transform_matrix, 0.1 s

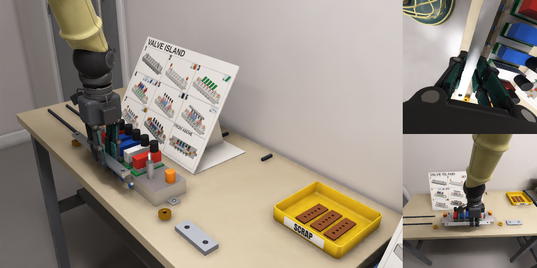R 486 -319 100, 0 0 -100, 99 -14 0, 21. Camera 17 -1045 570, 66 60 -45, 67 -74 0
matrix: 0.138 0.990 0.001 0.486 0.990 -0.138 -0.004 -0.319 -0.004 0.001 -1.000 0.100; gripper: 0.021

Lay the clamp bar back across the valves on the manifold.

matrix: 0.138 0.990 -0.003 0.498 0.990 -0.138 -0.003 -0.320 -0.004 -0.003 -1.000 0.143; gripper: 0.000
